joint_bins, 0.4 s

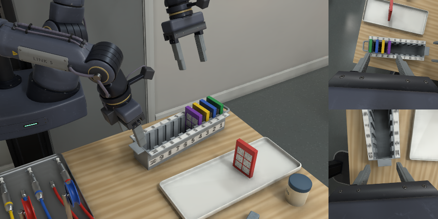R joints -44 76 20 45 -21 69 -49, 417 316 931, -9 24 -97, 94 33 0, 66. L joints 27 -10 -22 109 -6 44 -31, 302 519 1043, 38 15 -91, 34 -94 -1, 66. Torso joints 502. Camera 1086 173 1486, -77 26 -58, 32 95 0

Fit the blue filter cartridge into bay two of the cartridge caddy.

130 96 131 157 131 133 135 154 128 128 128 128 128 128 128 153 128
